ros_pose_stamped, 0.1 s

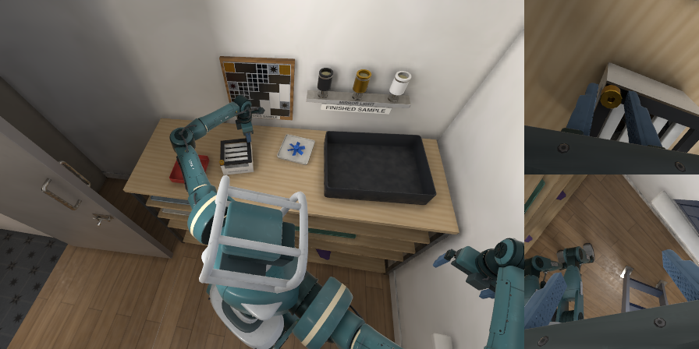R 362 -441 283, 0 0 -100, 0 -100 0, 110. L 473 488 106, 0 0 -100, -57 -82 0, 31. Base. Camera -67 -175 1055, 37 41 -84, 66 -75 -7
right_pose: {position: {x: 0.3617, y: -0.4413, z: 0.2830}, orientation: {x: 1.000, y: -0.001, z: 0.000, w: 0.000}}
right_gripper: {position: 0.1100}
left_pose: {position: {x: 0.4728, y: 0.4882, z: 0.1058}, orientation: {x: 0.954, y: -0.299, z: -0.001, w: 0.000}}
left_gripper: {position: 0.0314}
base: {forward: 0.0000, left: 0.0000, turn_left: 0.000}

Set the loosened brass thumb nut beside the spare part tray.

right_pose: {position: {x: 0.3614, y: -0.4412, z: 0.2831}, orientation: {x: 1.000, y: -0.001, z: 0.000, w: 0.000}}
left_pose: {position: {x: 0.4728, y: 0.4881, z: 0.1068}, orientation: {x: 0.854, y: -0.521, z: -0.001, w: 0.000}}
base: {forward: -0.0001, left: 0.0002, turn_left: 0.000}
